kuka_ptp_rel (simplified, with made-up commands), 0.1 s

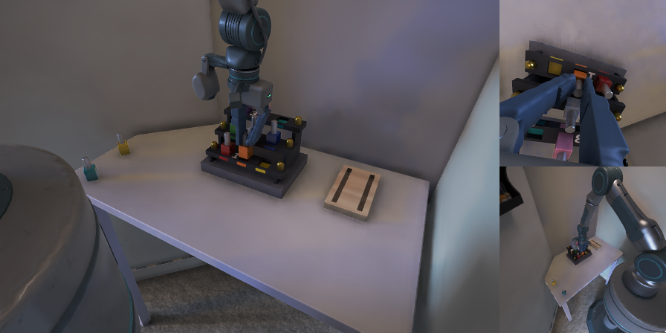R joints 10 50 106 6 24 -11, 552 -79 112, 0 4 -100, 8 100 4, 14. Torso joints 293. Camera 7 -354 475, 73 35 -59, 42 -91 -1

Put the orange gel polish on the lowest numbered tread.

GRIP(8.8)
